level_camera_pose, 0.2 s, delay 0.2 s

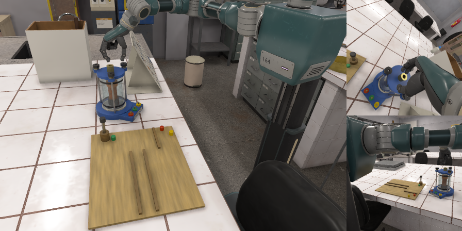R -225 373 984, 1 100 1, -99 1 -11, 41, tips 15 19 124, 24 74 126, 7 75 126, -10 40 66, -21 39 59. Base. Camera 644, 2 55 84, 100 -4 0
R444593496501600501401501489041t500500500i500500500m500500500r500500500l500500500 B500500500

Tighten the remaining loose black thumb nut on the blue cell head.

R443593492501600501408501460041t500499500r500500499
